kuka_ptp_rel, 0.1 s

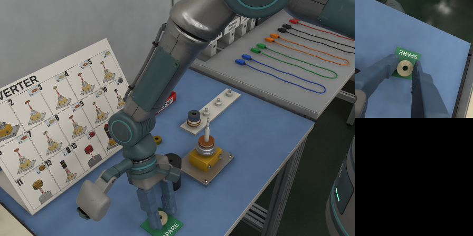R joints -13 64 88 24 44 11, 542 187 35, -29 22 -93, 32 94 13, 36. Torso joints 337. Base. Camera 334 632 748, 26 -73 -64, -94 -34 1

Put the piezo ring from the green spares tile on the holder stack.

PTP_REL {A1 0.62, A2 -2.45, A3 1.66, A4 -0.56, A5 0.84, A6 0.03}
GRIP(28.1)
